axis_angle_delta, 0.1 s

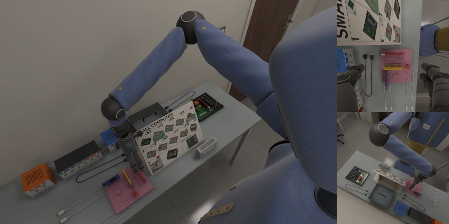R 616 57 231, -1 0 -100, -99 17 0, 146, tips 0 -86 177, 15 83 178, -15 84 178. Base. Camera 135 196 1065, 52 -42 -74, -65 -76 -3

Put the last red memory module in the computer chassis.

position: 0.1 -0.2 -5.6; rotation: 0.64 -0.77 -0.05 0.5; gripper: 14.7; index: 0.0 0.0 0.0; middle: 0.0 -0.1 0.0
base: 0.0 0.0 0.0
